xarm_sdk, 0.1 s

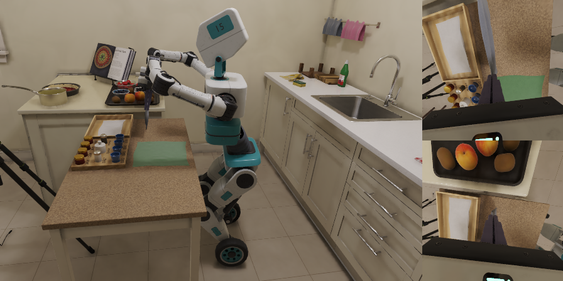R 499 -248 183, 18 3 -98, -97 -13 -19, 2. L 467 -13 182, 18 3 -98, -97 -13 -18, 2. Base. Camera 179 1539 744, -5 -90 -44, -100 3 4
right.set_servo_cartesian([498.9, -248.3, 183.2, -169.3, 0.1, -82.5])
right.set_gripper_position(12)
left.set_servo_cartesian([467.5, -13.1, 182.4, -169.6, 0.3, -82.4])
left.set_gripper_position(12)
base.move(0.0, 0.0, 0.0)

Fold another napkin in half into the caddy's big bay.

right.set_servo_cartesian([530.3, -242.9, 187.0, -164.6, 0.1, -82.5])
right.set_gripper_position(0)
left.set_servo_cartesian([498.8, -7.4, 186.5, -164.8, 0.2, -82.1])
left.set_gripper_position(0)
